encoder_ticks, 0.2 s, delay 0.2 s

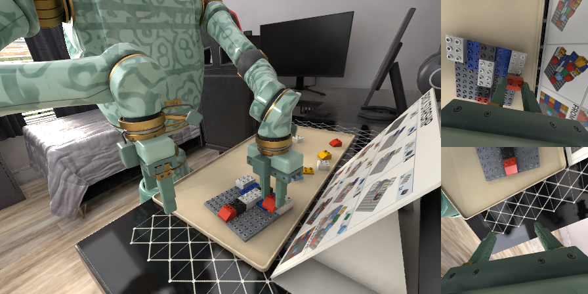R joints 55 44 -71 110 96 -109 12, 401 -199 136, -1 0 -100, 99 -10 -1, 80. L joints 55 -3 -62 51 72 -102 162, 509 9 63, 1 1 -100, 99 -10 1, 30. Torso joints 389. Base. Camera 730 -321 372, -69 59 -42, 67 74 -7
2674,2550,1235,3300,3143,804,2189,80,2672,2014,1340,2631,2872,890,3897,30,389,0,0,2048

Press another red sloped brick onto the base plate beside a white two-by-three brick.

2674,2550,1235,3300,3143,803,2189,80,2669,2002,1335,2597,2855,923,3871,20,389,0,0,2048
